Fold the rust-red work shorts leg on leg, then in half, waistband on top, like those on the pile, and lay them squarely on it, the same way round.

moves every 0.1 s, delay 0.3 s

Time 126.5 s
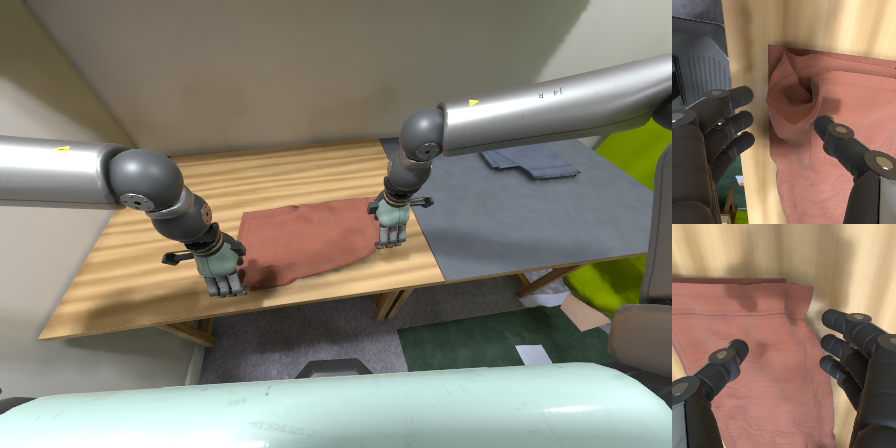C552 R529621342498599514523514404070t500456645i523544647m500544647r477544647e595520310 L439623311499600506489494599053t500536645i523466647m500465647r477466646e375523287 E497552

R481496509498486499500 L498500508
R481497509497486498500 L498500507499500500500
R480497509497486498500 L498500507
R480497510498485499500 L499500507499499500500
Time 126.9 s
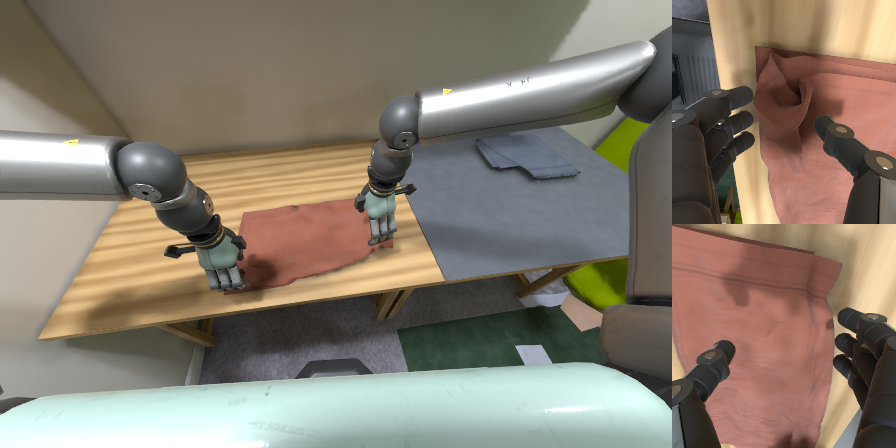C552 R520620346497599510542510410091t500445645i523554647m500554647r477554647e586519313 L438623315499600505489495599053t500536645i523466647m500465647r477466646e376524287 E497552

R480498510498484499500 L499500505e502497502
R480498510497484498500 L500500504499500500500
R480498511497484498500 L500501503
R480499511497484499500 L500502501499500499500
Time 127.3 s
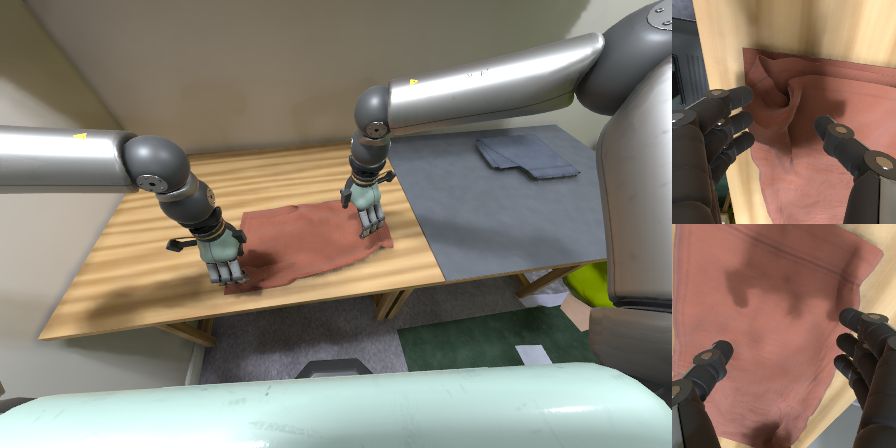C552 R511619350498600505562505422092t500445645i523554647m500554647r477554647e575518317 L438624318499600503488497599053t500536645i523466647m500465647r477466646e376524288 E497552

R480499510498484499500e470498502 L500502500
R481500510499484499500 L500502500499500500500
R482500510500484500500 L500503500
R482501510501484501500 L501505500
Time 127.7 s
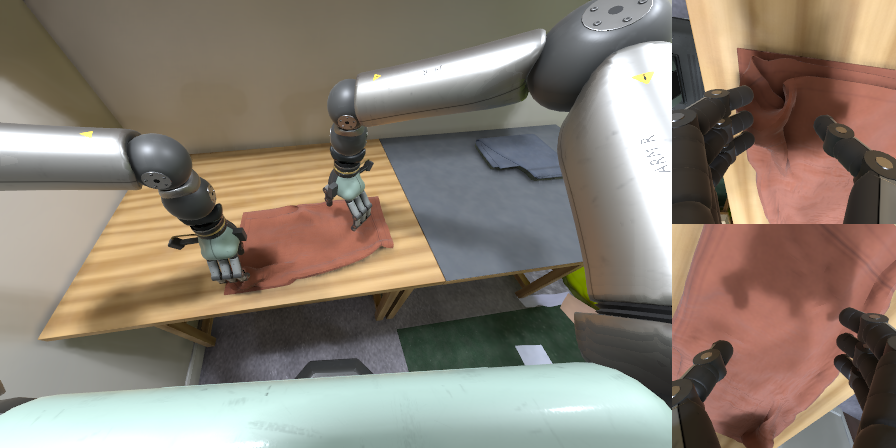C552 R502619355500600500579500439092t500445645i523554647m500554647r477554647e562518318 L437625319500600501489499599053t500536645i523466647m500465647r477466646e377524288 E497552

R483502510501485501500 L501505500499500500500
R483503510501485500500 L501505500
R483504510501485500500 L500506499
R484504509500485500500 L500507499
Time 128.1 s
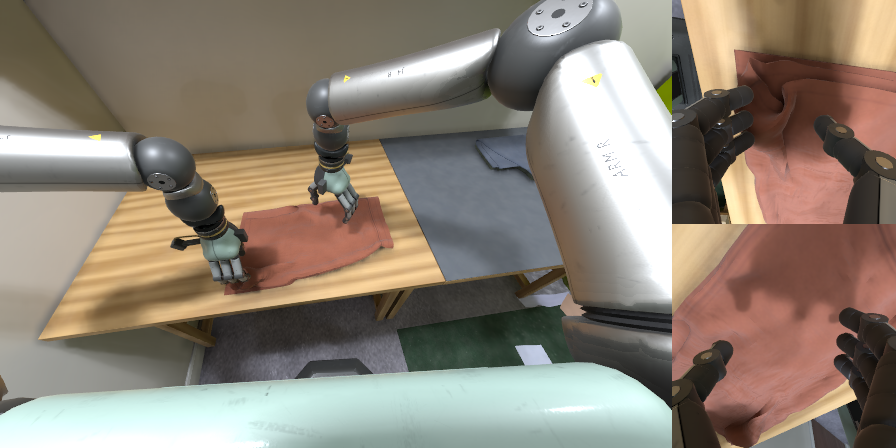C552 R494620360500600499591500459092t500445645i523554647m500554647r477554647e551518319 L437627320500600500489500599053t500536645i523466647m500465646r477466646e377525289 E497552

R486504509500486500500 L501507499
R486504509501487500500 L502506499499500500500
R487505508501487500500 L501506500
R488505507500487500500e480514499 L501506500
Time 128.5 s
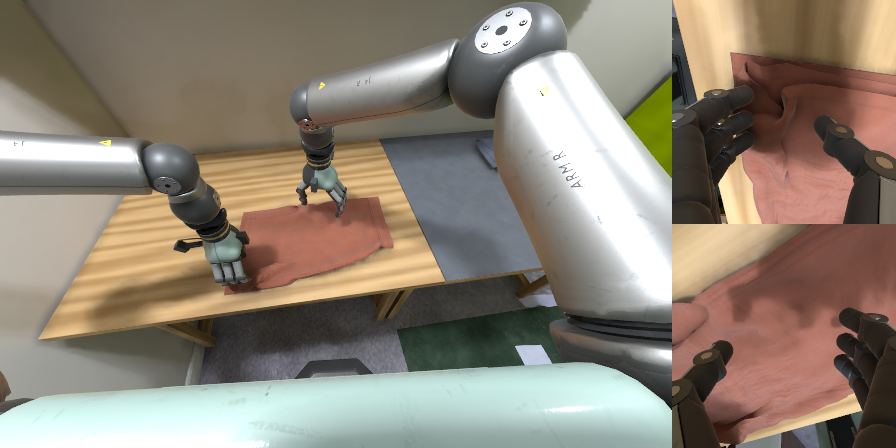C552 R487622365500600499598499481092t500445645i523554647m500554647r477554647e541521318 L437631320500600500489500599053t500536645i523466647m500465647r477466646e378527290 E497552

R488505508500488500500e483519500 L501506499
R489506507501489501500e483518500 L501506499500500500500
R490505506501489500500e484518499 L501506499
R493503505500491500500 L501504499
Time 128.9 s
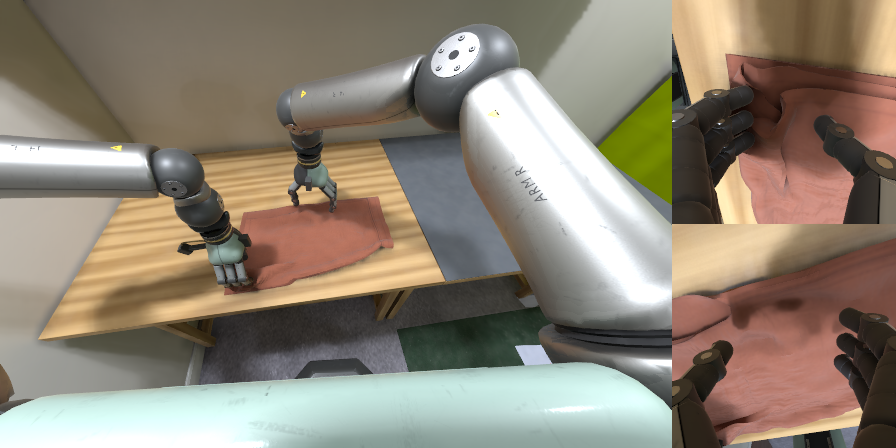C552 R481624369501600499600499500092t500445645i523554647m500554647r477554647e533526318 L437633320500600499489501599053t500536645i523466647m500465646r477466646e378529292 E497552

hold
hold
R502499498
hold
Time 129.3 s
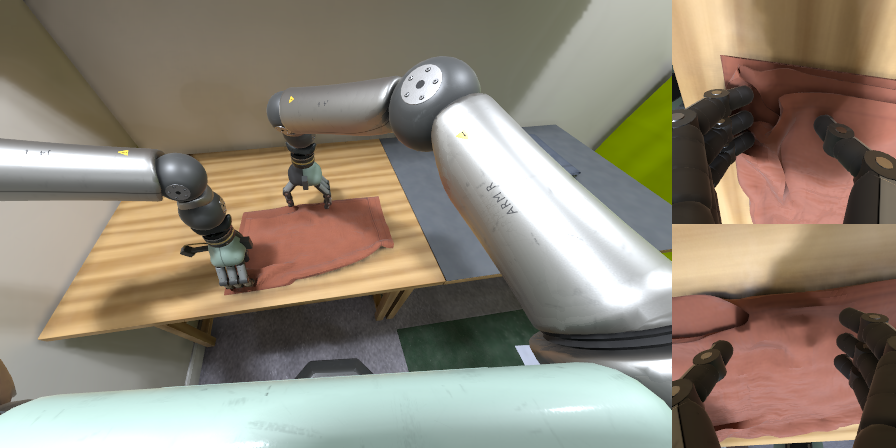C552 R478626371500600499599500512092t500445645i523554647m500554647r477554647e528530317 L437635320500600498489502599053t500536645i523466647m500465647r477466646e379530292 E497552

hold
hold
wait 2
L501500499
hold
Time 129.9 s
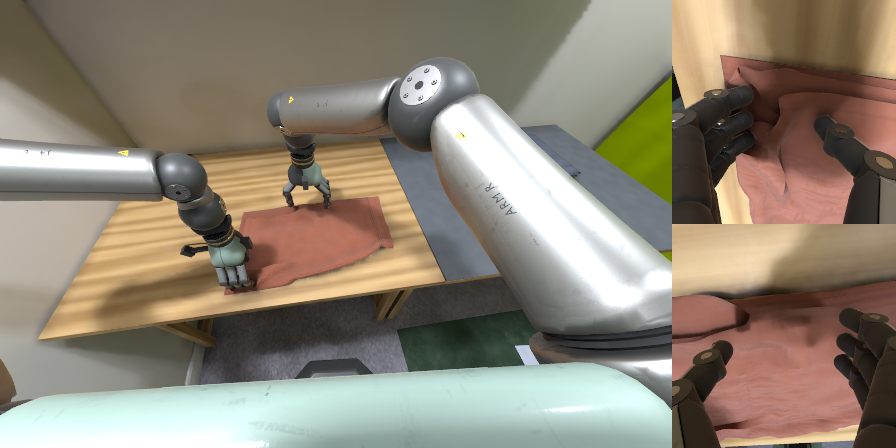C552 R478626371500600499599500512092t500445645i523554647m500554647r477554647e528530317 L437635320500600498489502599053t500536645i523466647m500465647r477466646e378530292 E497552

L501501499
hold
hold
hold
L501500499t500504500i500496500m500497500r500496500
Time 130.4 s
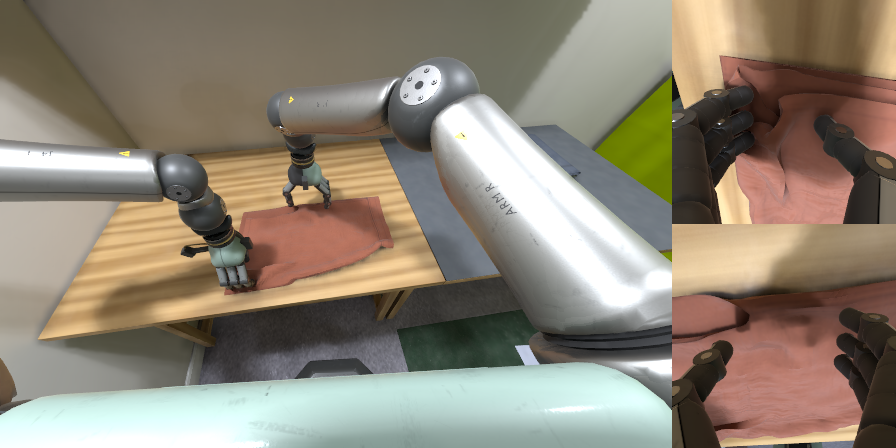C552 R478626371500600499599500512092t500445645i523554647m500554647r477554647e528530317 L437636320500600498489502599053t500536645i523466647m500465647r477466646e378530292 E497552

L501500498t500508499i500493500m500493500r500493500
L501500498t500512499i500490500m500490500r500490500
L501500498t500515499i500489500m500489500r500489500
L501500497t500518499i500488500m500489500r500488500
L501500497t500520499i500488500m500488500r500488500
Lt500520498i500489500m500489500r500489500
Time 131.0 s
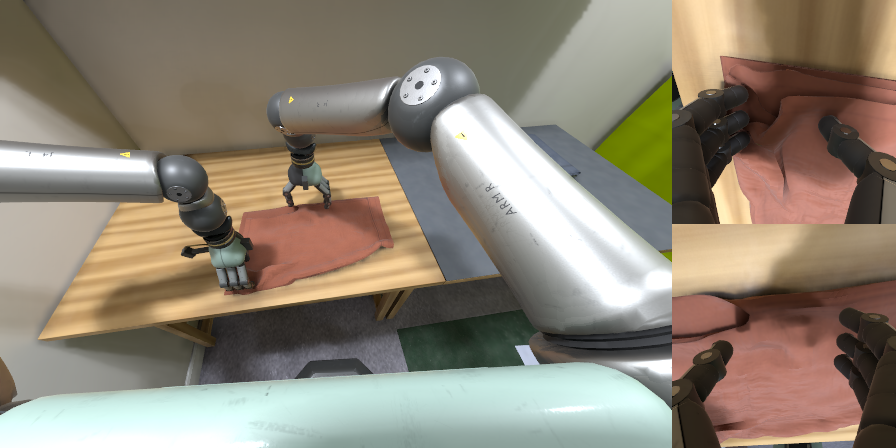C552 R478626371500600499599500512092t500445645i523554647m500554647r477554647e528530317 L437636320500600498489502599068t500544645i523458647m500458647r477458647e378530292 E497552

L501500498t500515498
L501500498
L501500498t500504499
L501500498t500501500
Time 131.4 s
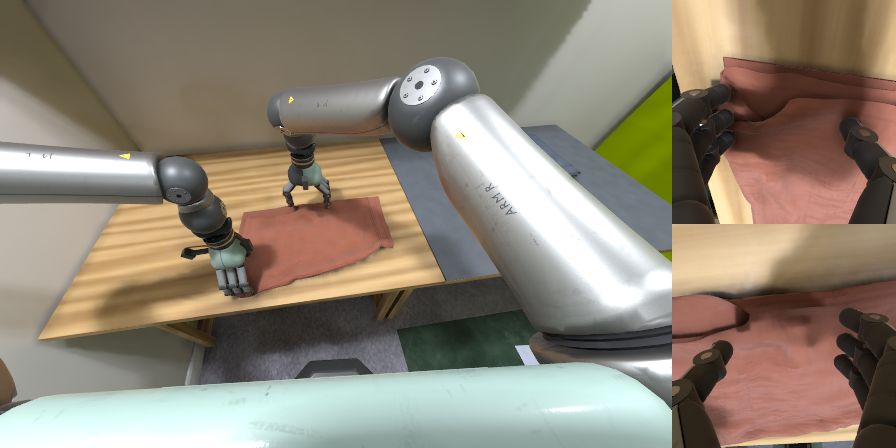C552 R478626371500600499599500512092t500445645i523554647m500554647r477554647e528530317 L437636319500600499489501599098t500562644i523446647m500446647r477446647e378530292 E497552

L501500497t500499501
Lt500497501
L501500498t500495502m500498500
L501500498t500494502m500500499
